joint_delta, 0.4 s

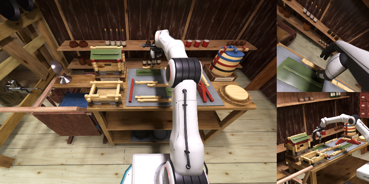R joints 0 43 59 -12 47 -13, 874 25 73, -1 0 -100, 100 1 -1, 59, tips 21 26 177, 34 106 178, 9 107 178, -14 57 94, -31 56 84. Torso joints 369. Base. Camera 22 156 634, 67 -1 -74, -1 -100 0

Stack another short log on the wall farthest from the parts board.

R500508511507478506501t500500500r500500500l500500500 B500500500
